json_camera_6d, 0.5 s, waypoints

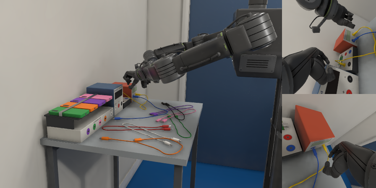R 18 -33 1602, 0 99 12, -23 -11 97, 6, tips 15 26 91, 15 53 92, 5 37 62, -8 34 55, -18 32 50. L -69 -40 1423, -53 74 41, 29 62 -73, 6, tips 14 -26 90, 15 -52 91, 5 -36 62, -8 -34 56, -18 -33 50. Base. Camera 1255, 1 -97 -24
{"right": {"position": [0.018, -0.033, 1.602], "rotation": [-0.973, 0.031, -0.227, -0.229, -0.113, 0.967], "gripper": 0.006, "thumb": [0.015, 0.026, 0.091], "index": [0.015, 0.053, 0.092], "middle": [0.005, 0.037, 0.062], "ring": [-0.008, 0.034, 0.055], "little": [-0.018, 0.032, 0.050]}, "left": {"position": [-0.069, -0.040, 1.423], "rotation": [0.795, 0.267, 0.545, 0.294, 0.617, -0.730], "gripper": 0.006, "thumb": [0.014, -0.026, 0.090], "index": [0.015, -0.052, 0.091], "middle": [0.005, -0.036, 0.062], "ring": [-0.008, -0.034, 0.056], "little": [-0.018, -0.033, 0.050]}, "base": [0.000, 0.000, 0.000]}

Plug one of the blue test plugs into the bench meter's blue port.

{"right": {"position": [-0.003, 0.013, 1.618], "rotation": [-0.934, -0.245, 0.262, 0.282, -0.050, 0.958], "gripper": 0.006, "thumb": [0.014, 0.026, 0.090], "index": [0.014, 0.053, 0.091], "middle": [0.005, 0.037, 0.062], "ring": [-0.008, 0.034, 0.055], "little": [-0.017, 0.032, 0.050]}, "left": {"position": [-0.069, -0.040, 1.423], "rotation": [0.795, 0.267, 0.545, 0.294, 0.617, -0.730], "gripper": 0.006, "thumb": [0.014, -0.026, 0.090], "index": [0.015, -0.052, 0.091], "middle": [0.005, -0.036, 0.063], "ring": [-0.008, -0.035, 0.056], "little": [-0.017, -0.033, 0.051]}, "base": [0.000, 0.000, 0.000]}
